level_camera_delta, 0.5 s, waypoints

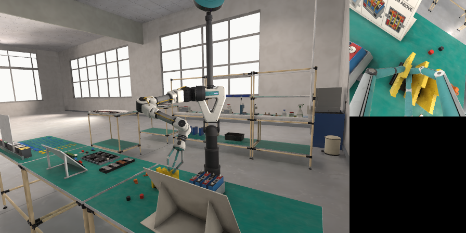R -41 504 1132, -34 82 -46, -81 0 59, 6, tips 0 -13 199, 4 6 198, -5 6 197. Base. Camera 622, -1 14 99, 100 4 0

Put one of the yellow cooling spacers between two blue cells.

R552403482500500500504t500520492i487482492m513485492 B500500500
